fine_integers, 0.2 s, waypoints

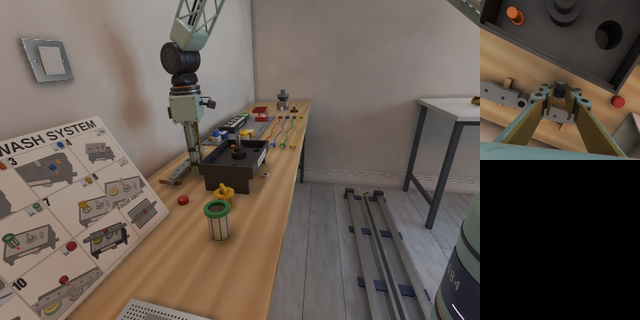R 810 -208 845, 0 1 -100, -32 95 1, 24. Base. Camera 427 439 1162, 30 -87 -39, -95 -30 -7
81017,-20788,84522,5037,-30993,-148,2409,0,0,0

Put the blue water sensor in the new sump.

81329,-26145,85033,8275,-30307,9,1991,-3,-11,2
